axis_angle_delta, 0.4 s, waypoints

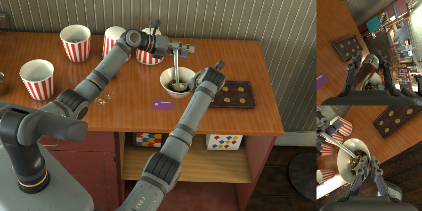R 732 91 1138, 37 51 -78, 19 -86 -47, 6. L 826 222 1172, 78 -52 -36, -1 -57 82, 40. Camera -90 -485 2125, 50 45 -74, 71 -70 4

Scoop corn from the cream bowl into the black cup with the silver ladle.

right position: -0.1 0.0 0.2; rotation: 1.00 -0.04 -0.02 0.6; gripper: 0.0
left position: -3.9 1.8 1.2; rotation: 0.10 -0.98 -0.17 16.6
